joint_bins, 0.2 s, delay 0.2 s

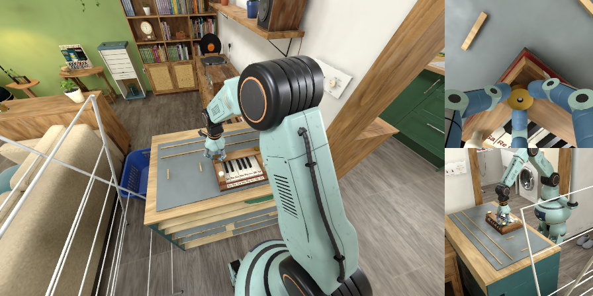R joints -12 33 99 -2 44 95, 503 108 89, 0 -1 -100, 15 -99 1, 23, tips 0 -18 145, 18 9 146, -17 11 146. Torso joints 317. Base. Head -14 49. Camera 44 191 687, 64 -16 -75, -25 -97 0

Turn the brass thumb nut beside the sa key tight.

128 128 128 129 128 169 12 128 128 128 127 128 127 129 127 127 128 128 128 128 128 128
